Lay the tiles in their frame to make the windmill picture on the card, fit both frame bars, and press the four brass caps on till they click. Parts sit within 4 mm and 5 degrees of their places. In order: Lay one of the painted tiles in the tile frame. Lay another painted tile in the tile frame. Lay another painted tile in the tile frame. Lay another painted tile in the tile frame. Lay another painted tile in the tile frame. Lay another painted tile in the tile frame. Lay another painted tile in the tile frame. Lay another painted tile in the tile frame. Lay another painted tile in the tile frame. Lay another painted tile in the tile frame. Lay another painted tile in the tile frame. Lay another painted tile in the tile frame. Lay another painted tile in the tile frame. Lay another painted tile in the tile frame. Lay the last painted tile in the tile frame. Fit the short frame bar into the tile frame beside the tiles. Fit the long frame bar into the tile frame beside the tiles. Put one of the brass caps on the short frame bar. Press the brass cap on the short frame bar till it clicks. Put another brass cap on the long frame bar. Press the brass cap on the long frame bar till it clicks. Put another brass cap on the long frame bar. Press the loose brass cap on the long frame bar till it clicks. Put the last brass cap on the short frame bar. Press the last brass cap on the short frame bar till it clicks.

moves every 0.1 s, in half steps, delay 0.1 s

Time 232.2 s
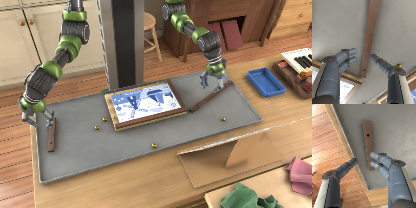C547 R396713417504600501599496517030t500476645i512523647m488522647e419662506 L576716482497600503569504428030t500524645i512477646m488477647e529668572

R525518507500494500500
R518512505
R511506503
R505502503498498501500
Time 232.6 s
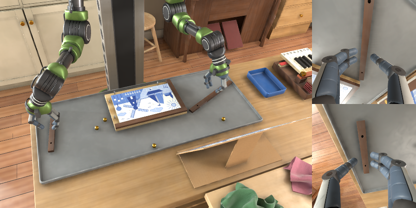C547 R399716418503600501598497519030t500476645i512523647m488523647e420662507 L577716483497600502568504427030t500524645i512477646m488477647e529668572

R503500501
L501500502
hold
hold
R499522503
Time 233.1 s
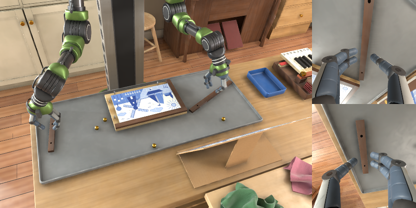C547 R400716418503600500598497520030t500476645i512523647m488523647e420662508 L577716483498600502569503427030t500524645i512477646m488477647e529668572

R499544504501500497500
R499554504
R499548503
R501536502
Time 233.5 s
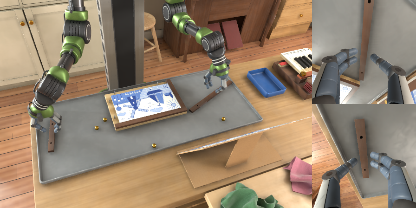C547 R400724418504600501598496520030t500476645i512523647m488523647e420662507 L577716483498600502569503427030t500524645i512477646m488477647e529668572

R501524502
R501512502 L501498502
R501506502t500504500i500495500m500496500
Rt500510500i500494500m500495500
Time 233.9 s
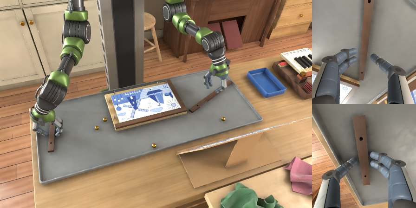C547 R400728418504600501598496520030t500476645i512523647m488522647e420662507 L577716483498600502569503427030t500524645i512477646m488477647e529668572

Rt500505500m500495500
R501504502t500505500i500494500m500495500
Rt500501500i500499500m500499500
Rt500508497i500494498m500495498
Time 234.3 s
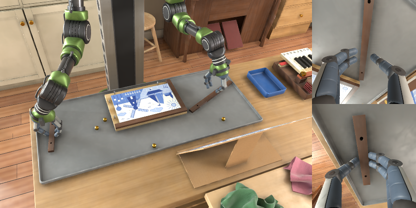C547 R400728418504600501598496520019t500482646i512518647m488518647e420662507 L577716483498600502569503427030t500524645i512477646m488477647e529668572

Rt500515494i500489496m500490496
Rt500520491i500485494m500485494
Rt500518492
R501500504
Rt500517493
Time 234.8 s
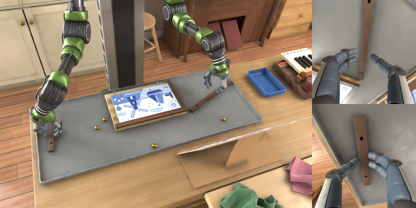C547 R400728418504600501598496520016t500484644i512517647m488517646e420662507 L577716483498600502569503427030t500524645i512477646m488477647e529668572

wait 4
R499496503
R499494503
R499490503
R501486502
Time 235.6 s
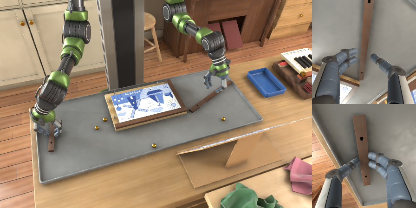C547 R400728418504600501598496520016t500484644i512517647m488517646e420662507 L577716482498600502569503427030t500524645i512477646m488477647e529668572

R500484500
R500482500
R501474502
R503464503
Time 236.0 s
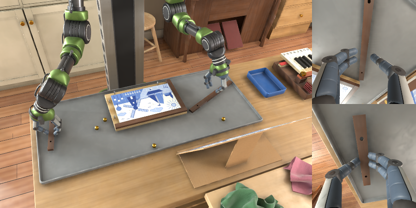C547 R400725418504600501598496520016t500484644i512517647m488517646e420662507 L577716483498600502569503427030t500524645i512477646m488477647e529668572

R514458510
R531458519
R565466540500498500500
R599476558502496499500
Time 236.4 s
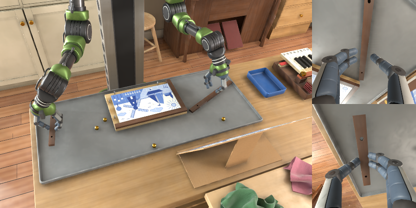C547 R403718420504600501598496520016t500484644i512517647m488517646e421663509 L577716482498600502569503427030t500524645i512477646m488477647e529668572

R628488576501494497500
R645496585501492497500
R652500592501488496500
R652500592501486496500
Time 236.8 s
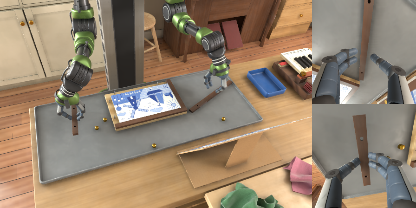C547 R429716435505600501597495525016t500484644i512517647m488517646e426667523 L577716483498600502569503427030t500524645i512477646m488477647e529668572

R634496583503486495500
R613492569503486495500
R576490547
R545494529501494497500
